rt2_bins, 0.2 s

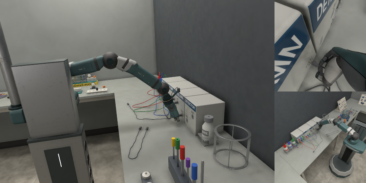R 25 -720 32, 56 -39 -73, -79 1 -61, 0, tips 16 38 105, 19 52 107, 7 45 63. Base. Camera -1070 -322 588, 95 -13 -30, -16 -98 -8

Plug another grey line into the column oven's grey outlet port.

0 128 125 128 128 128 128 254 128 128 128 128 128 128 128 128 128 128 128 128
